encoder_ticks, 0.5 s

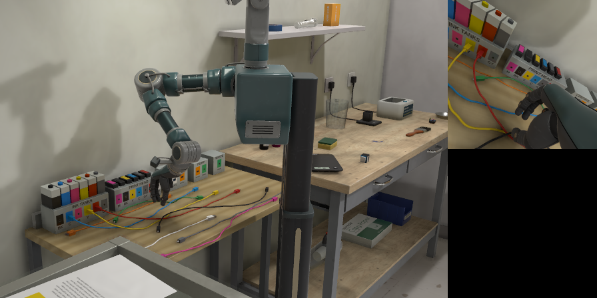R joints 88 6 -127 123 -122 100 -2, 355 -18 73, 8 2 -100, 63 -78 4, 20, tips 15 29 125, 24 64 125, 6 65 125, -10 40 66, -21 39 59. Torso joints 801. Base. Camera 157 1602 746, -1 -96 -29, -100 0 2
3048,2121,599,3452,664,3182,2022,20,15,29,125,24,64,125,6,65,125,-10,40,66,-21,39,59,801,0,0,2048

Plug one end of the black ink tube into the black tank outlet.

3025,2128,575,3496,408,3120,1753,20,15,30,124,24,64,125,6,65,125,-10,40,66,-21,39,59,800,0,0,2048
